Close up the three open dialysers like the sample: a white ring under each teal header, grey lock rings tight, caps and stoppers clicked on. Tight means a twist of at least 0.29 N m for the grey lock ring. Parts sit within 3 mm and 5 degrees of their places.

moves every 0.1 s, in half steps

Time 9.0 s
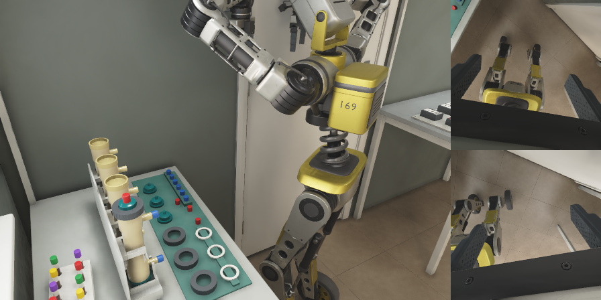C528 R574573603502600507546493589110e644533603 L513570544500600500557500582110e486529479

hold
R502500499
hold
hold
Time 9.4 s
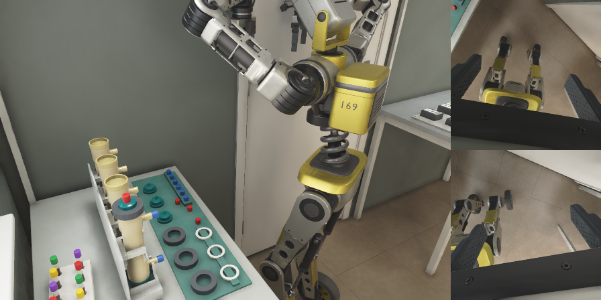C528 R575573603502600507546493588110e645533603 L514570544500600500557500582110e487529479

hold
L499502498500500500460
L491510486500494500460
L482522471500488500460
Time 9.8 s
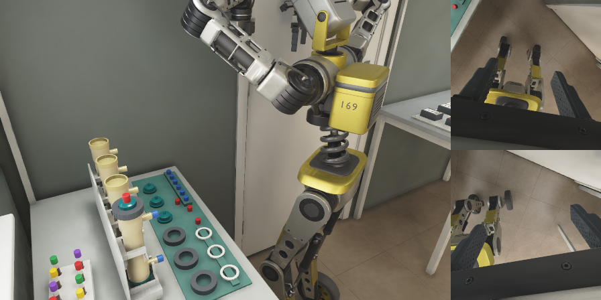C528 R575573603502600507546493588110e645533603 L514571543500600500556500583070e486529478

L470536453500480500460
L460548436500472500460
L453556425500466500477e473528415
L451560422500466500500e477532411
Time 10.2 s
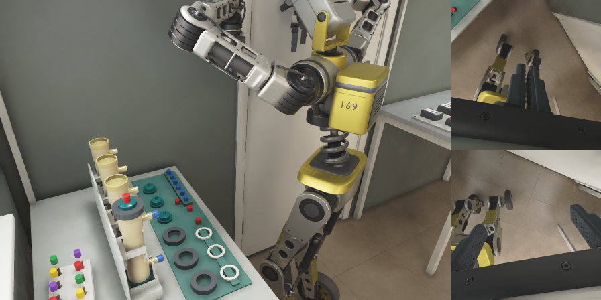C528 R575573603502600507546493588110e645533603 L504582529500600500536500593004e480534464

L449560423500466500500e483536409
L451560422500466500500e489540410
L451560422500466500500e495546409
L450560420498466501500e500548410
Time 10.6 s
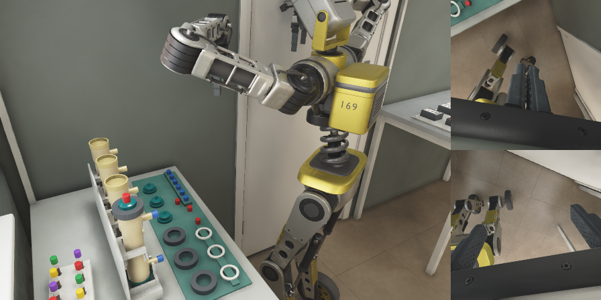C528 R575573603502600507546493588110e645533603 L494595512500600501511499599004e478543444

L450560420497466499500e507552410
L451560422500464500500e517552414
L451562422500464500500
L453560421500466500500
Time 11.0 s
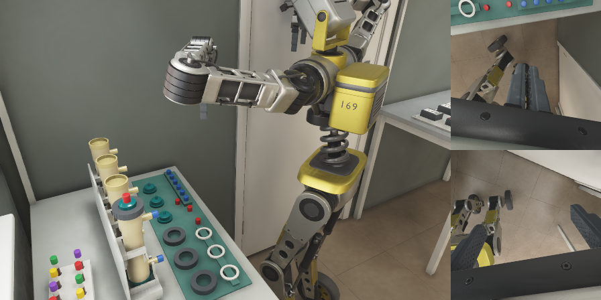C528 R575573603502600507546493588110e645533603 L483609495500600500485500599004e481554425

L459562420498466501500
L467562417498464501500
L476564413498464501500
L484564411500464500500
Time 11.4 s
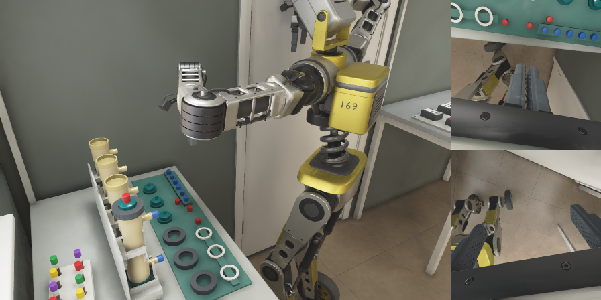C528 R575573603502600507546493588110e645533603 L477622477500600500460500592004e491567408

L494564412500464500500
L503562411498464501500
L515562411498464501500e593550444
L525560411500464500500
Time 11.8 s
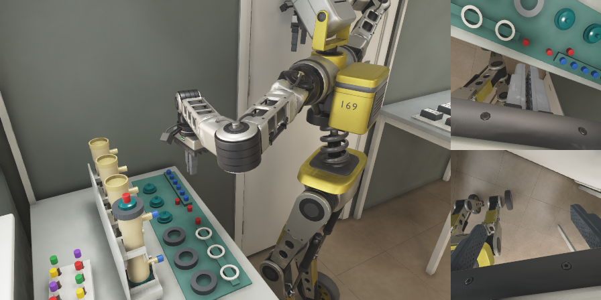C528 R575573603502600507546493588110e645533603 L479636458500600500437500577004e509577395

L534558415500466500500
L541556415498468501500
L547554416498470501500e619520475
L549554417500470500500e621518486
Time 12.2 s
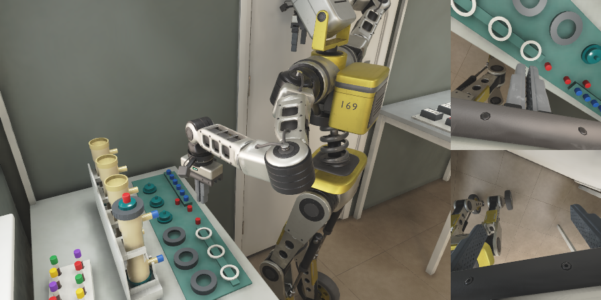C528 R575573603502600507546493588110e645533603 L486646442500600500422500563004e533584387

L552554418500470500500
L553554419500470500500e600476498
L553552419500470500500e573440499
L552554420499472498500e542428499
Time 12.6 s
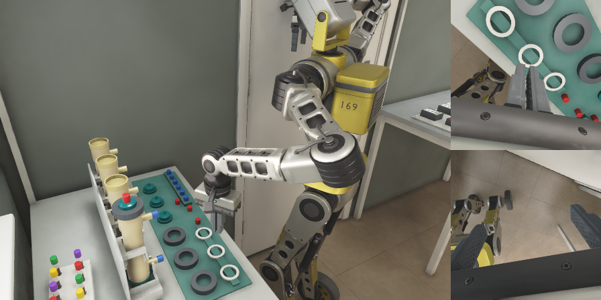C528 R575573603502600507546493588110e645533603 L499659422500600500409500541004e555579386

L545560429499474498500e513436499
L535564443500478500500e489450497
L523556465498486501500e469468496
L511542484e465486496
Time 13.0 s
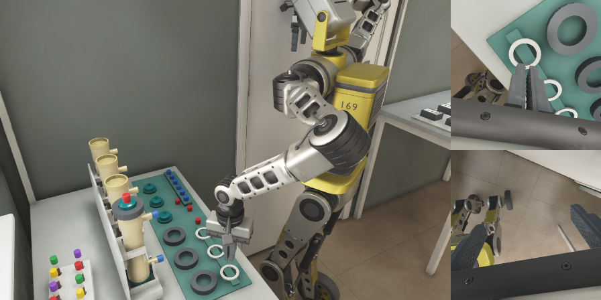C528 R575573603502600507546493588110e645533603 L506671412500600500404500529004e554568386

L502522496500498500500e479494497
Le494500499
hold
L500500500
L500502500
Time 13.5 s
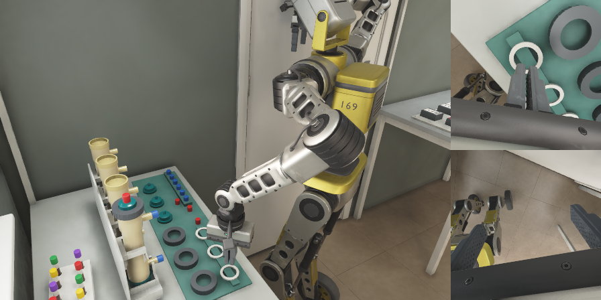C528 R575573603502600507546493588110e645533603 L506674411500600500404500528004e551568386

L499510498
L499522498
L499534498
L500538500501500502500
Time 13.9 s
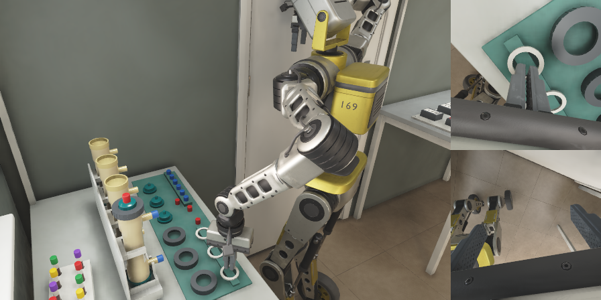C528 R575573603502600507546493588110e645533603 L506678411500600500404500528004e548570385

L500532500
L500522500
L500512500
L500504500500500500513
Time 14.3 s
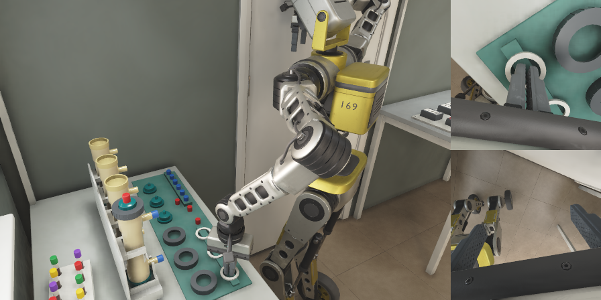C528 R575573603502600507546493588110e645533603 L506683411499600500404499528004e546573385

hold
hold
hold
L500496500
L500482500
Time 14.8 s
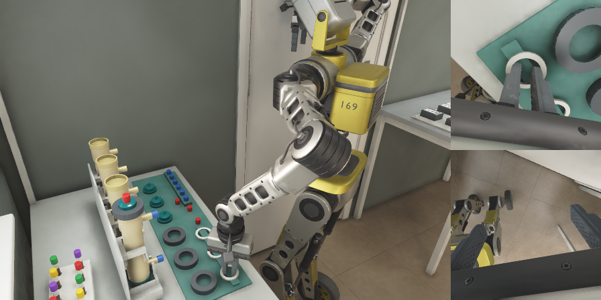C528 R575573603502600507546493588110e645533603 L506683411500600500404500528014e546573385

L498464501500502500500e518478503
L492438505500504500500e527466502
L481418507498508501500e512448504
L463412516498514501500e489440505
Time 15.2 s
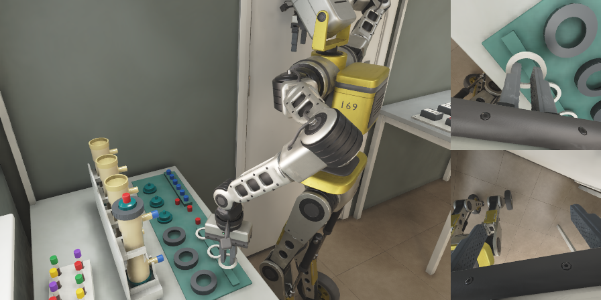C528 R575573603502600507546493588110e645533603 L504671412499600500405499531014e550566386

L447414524499520503500e480456506
L436418530498524504500e481476503
L435418532498524504500e478488502
L432418531498526504500e477498500
